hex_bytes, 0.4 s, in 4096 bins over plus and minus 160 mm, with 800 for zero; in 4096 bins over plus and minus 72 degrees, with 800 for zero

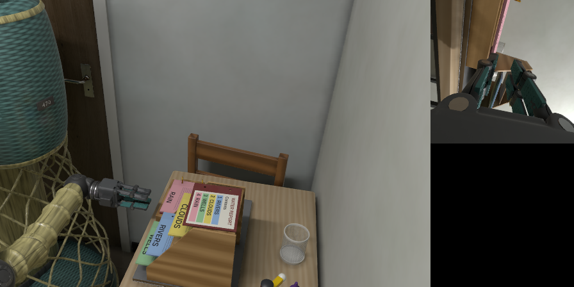R -194 884 1005, 98 3 -18, 3 -100 0, 26. Camera 974, 3 55 84, 100 -5 0

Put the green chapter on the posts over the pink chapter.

3E86F185F7E6803802C48
